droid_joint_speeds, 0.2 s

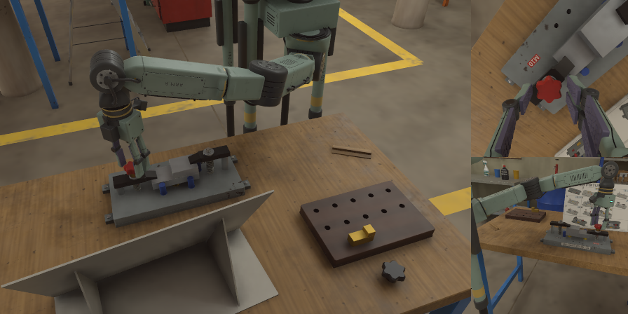R joints 41 106 82 53 81 106 132, 461 -598 118, 0 0 -100, 75 67 0, 52. Torso joints 559. Base. Camera 1218 -601 731, -72 26 -65, 36 93 -2

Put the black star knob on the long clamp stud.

[-0.06, 0.14, -0.06, -0.10, -0.06, 0.14, -0.10, 0.57, 0.000, 0.000, 0.000, 0.00]
